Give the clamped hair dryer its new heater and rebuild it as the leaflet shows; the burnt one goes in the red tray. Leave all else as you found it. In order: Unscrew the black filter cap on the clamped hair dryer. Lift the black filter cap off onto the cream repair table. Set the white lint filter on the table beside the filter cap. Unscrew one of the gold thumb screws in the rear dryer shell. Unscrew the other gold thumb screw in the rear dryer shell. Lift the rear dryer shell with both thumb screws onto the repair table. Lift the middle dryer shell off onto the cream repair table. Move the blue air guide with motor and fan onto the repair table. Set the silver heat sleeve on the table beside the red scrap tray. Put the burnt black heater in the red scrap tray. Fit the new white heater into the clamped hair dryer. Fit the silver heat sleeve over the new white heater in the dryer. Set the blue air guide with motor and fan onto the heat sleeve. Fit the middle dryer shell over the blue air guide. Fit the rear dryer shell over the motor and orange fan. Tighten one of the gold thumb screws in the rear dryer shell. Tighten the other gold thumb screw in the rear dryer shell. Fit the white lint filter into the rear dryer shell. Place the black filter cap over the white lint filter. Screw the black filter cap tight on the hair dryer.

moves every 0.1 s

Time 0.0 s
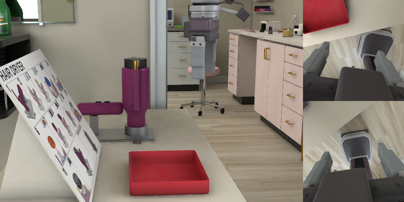C511 R541527614500600500536499593094e594424614 L532538516501600500536500593094e570422520

R501499500 L501499501
R501496500 L501496501
R502490501e500491500 L501489500e500491500
R502483501e499483500 L502483500e499483500
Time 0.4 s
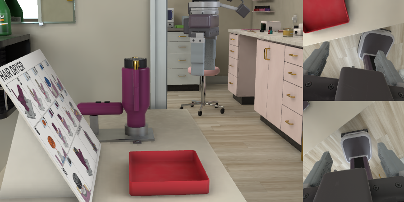C511 R541524614501600501536499593094e594422614 L531535516501600500536500593094e570420520

R501481501e498482500 L502482501e498482500
R501487500e499487500 L502486501e498487500
R501494500
hold
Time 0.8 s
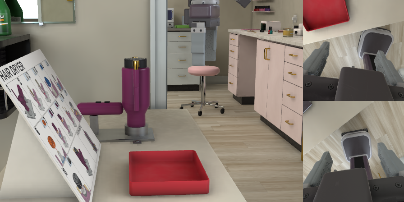C511 R541520614501600501536499593094e594417614 L532531516501600500536500593094e569415520

hold
hold
R503499501500499500500 L501498501
R505498501500493500500 L501495507500504500500
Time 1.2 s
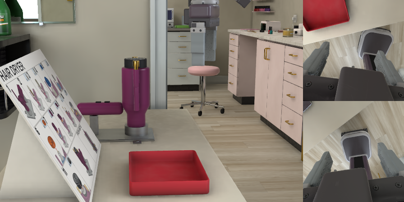C511 R542520614501600501534499594094e594417614 L532530516501600500537500593094e570415520

R507497501500487501500 L502492515500508500500
R511496501500485501500 L502487524500509501500
R515495500500485500500 L502483532500509501500
R518494500499484500500 L502480537500509500500
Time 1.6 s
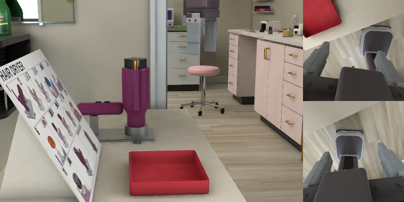C511 R547518614500600500511500599094e597414614 L532525528500600500549500587094e573411526

R519494500499484500500 L503480539500509500500
R518494500500485500500 L502481538501509500500
R515495500500485500500 L502483534501509500500
R510496500500485500500 L502487524501509500500
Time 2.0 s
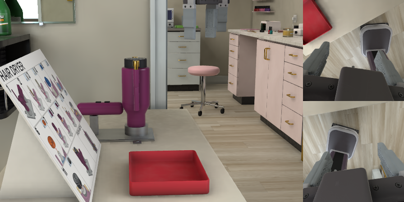C511 R553516614499600500490500600094e602409614 L532518542500600500559501581094e577408534

R507497500500486500500 L501491516501509500500
R504498500500491500500
L501498502500501500500
hold
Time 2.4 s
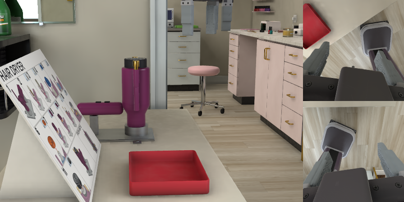C511 R554516614499600500477500597094e603408614 L532516546500600500565500576094e578407535

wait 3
R502499500 L502499500
hold
R502499500
hold
hold
B501500501
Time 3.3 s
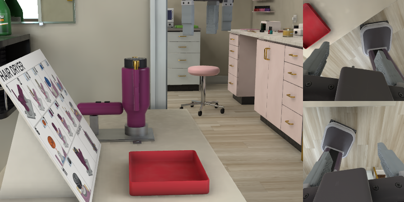C511 R555516614500600500477500597094e604408614 L532516546500600500565500576094e578407535

B506500508
R501499501 B517499522
B529499538
R497501502500500499500 B538499551
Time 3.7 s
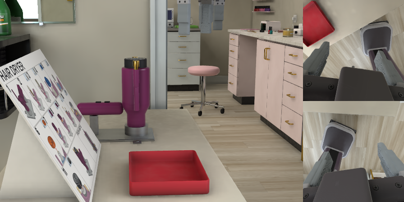C511 R544515609499600500469500595094e594408614 L527515539499600500559500581094e574407533

B546500560
B550500566
B551500568
R502498498 B550500567
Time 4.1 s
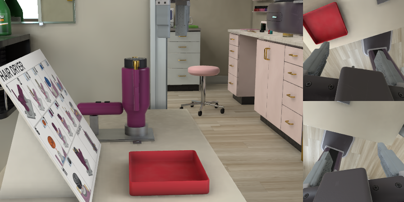C511 R514516594500600500450500587094e565408609 L512516522500600500541500591094e561407526

B546500560
B538500551
B528499538
B516499522
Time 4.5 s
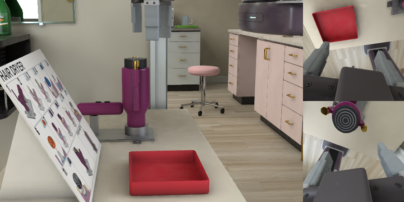C511 R497516580500600500438500579094e544408600 L505516508500600500528500596094e553406518

hold
hold
hold
hold
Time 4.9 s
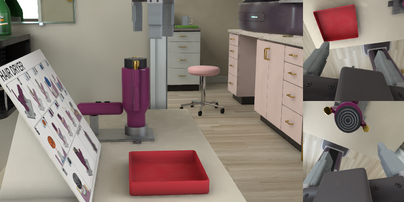C511 R498515579500600500438500579094e542408600 L506515508499600500527500596094e552406518

hold
hold
hold
hold
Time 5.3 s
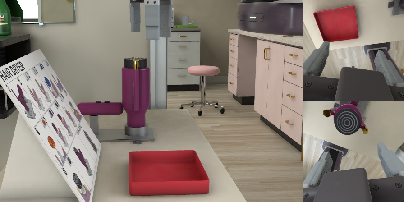C511 R497516579500600500438500579094e542408600 L505516508500600500528500596094e552407518

hold
hold
R495506495
R490513490
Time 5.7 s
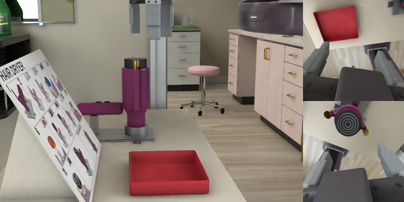C511 R496517578500600500438500579094e540409599 L506515508500600500527500596094e552407518

R486520485
R483524482
R487523486500499501500
R494517492
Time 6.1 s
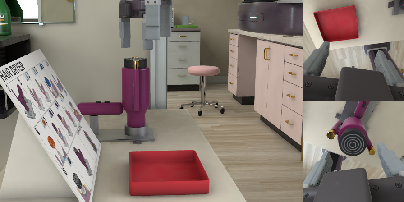C511 R489527571500600501437500578094e533419593 L505516508500600500528500596094e552407518

R498508497
hold
R501499501
hold
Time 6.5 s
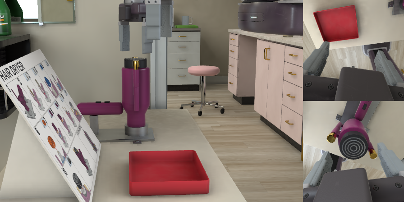C511 R489529571500600500437500578094e532420592 L506516508500600500528500596094e552407518

R501501501500500500484
R501508501
R500515500
R500517500
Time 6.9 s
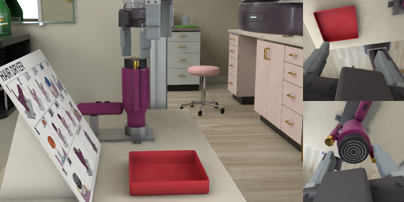C511 R489534571500600500437500578078e530423591 L505516508500600500527500596094e552407518

R501515501499500500500
R502509501
hold
R501499501
hold
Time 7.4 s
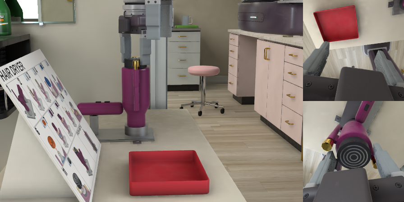C511 R489537571500600499437501578078e529426591 L505516508500600500528500596094e552407518

R501499501500500500479
hold
hold
hold
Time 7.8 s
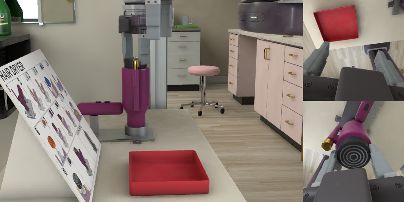C511 R489537571500600500437501578063e529426591 L505516508500600500528500596094e552407518

R501499501500496500500
R501499501500478500490
R501499501500459500500
R501499501500450501500
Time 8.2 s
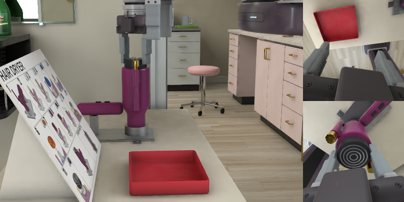C511 R489537571501600500411501545062e529426591 L505516508500600500528500596094e552407518

R501499501500448501500
R501499501500449501500
R501499501500449501500
R501499501500449501500
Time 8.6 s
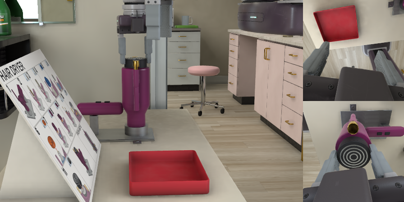C511 R489537571501600500405501469062e529426591 L505516508500600500527500596094e552407518

R501499501500449501500
R501499501500449501500
R501499501500453501500
R501499501499471501500
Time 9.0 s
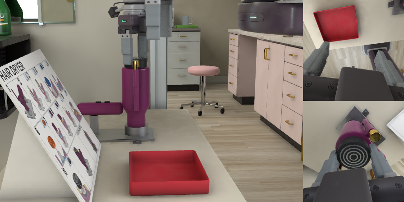C511 R489537571501600501449501414062e529426591 L505516508500600500528500596094e552407518

R501499501499490501500
hold
hold
R501499501499501500510
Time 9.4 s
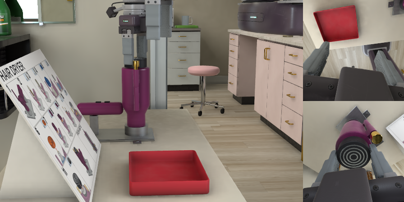C511 R489537571501600501453501412065e529426591 L505516508500600500528500596094e552407518

R501499501499501500509
R501499500499504501500
R501499500500522501500
R501499501500542500500
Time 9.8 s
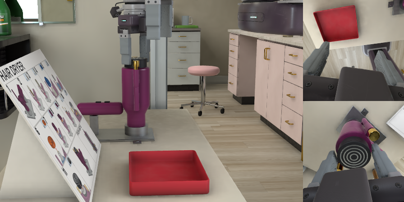C511 R489537571500600500433501426071e529426591 L505516508500600500528500596094e552407518

R501499501500552500500
R501500500500552500500
R501500500500552500500
R501499501500553500500
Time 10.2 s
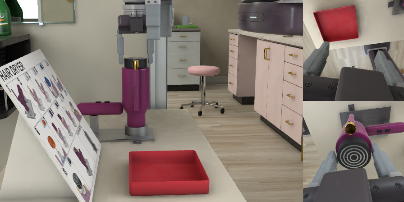C511 R489537571500600500400500497071e529426591 L505516508500600500528500596094e552407518

R500499501500553500500
R501499501500552500500
R501499501499553500500
R501499500499549500500
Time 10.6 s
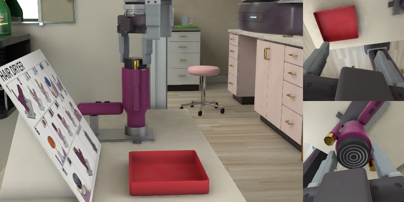C511 R489537571500600499429500570071e529426591 L505516508500600500528500596094e552407518

R501499500500531500500
hold
hold
hold
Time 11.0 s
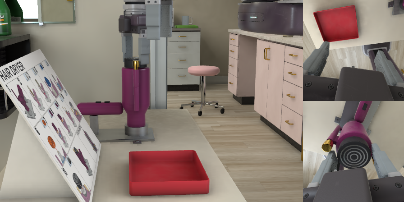C511 R489537571500600500442500581071e529426591 L505516508500600500528500596094e552407518

R501499501500500500485
hold
hold
hold
R501499501500488500491
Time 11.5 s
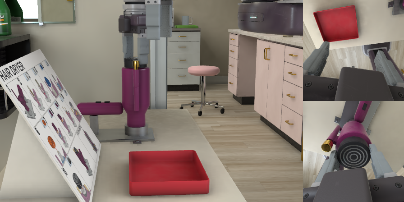C511 R489537571500600500442500581062e529426591 L505516508500600500528500596094e552407518

R501499501500466500500
R501499501500452500500
R501499501500448500500
R501499501500448500500
